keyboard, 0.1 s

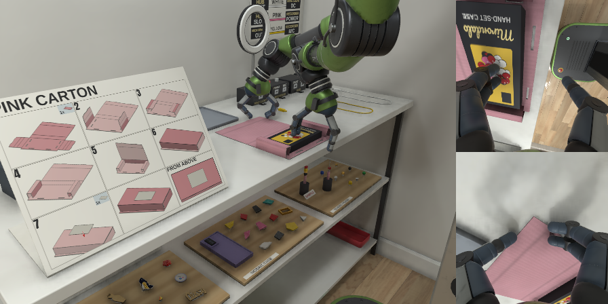R 110 425 1271, 7 100 1, 100 -7 2, 44, tips 0 -31 129, 12 30 130, -12 30 130. L 247 399 1005, -10 99 10, 72 15 -68, 101, tips 0 59 145, 12 -59 146, -12 -59 146. Base. Camera 429, 0 40 92, 100 0 0

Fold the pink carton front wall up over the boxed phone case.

R> d1 s1 L> x15
